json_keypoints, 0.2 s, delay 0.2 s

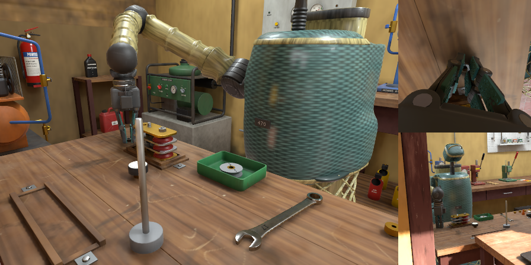R 556 -235 820, 0 0 -100, -93 36 0, 12. Camera 880 506 1075, -60 -74 -30, -77 63 0
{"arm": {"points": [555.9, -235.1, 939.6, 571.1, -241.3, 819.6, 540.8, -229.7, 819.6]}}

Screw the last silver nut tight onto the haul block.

{"arm": {"points": [555.2, -234.9, 949.3, 565.1, -237.7, 829.3, 545.5, -232.8, 829.2]}}
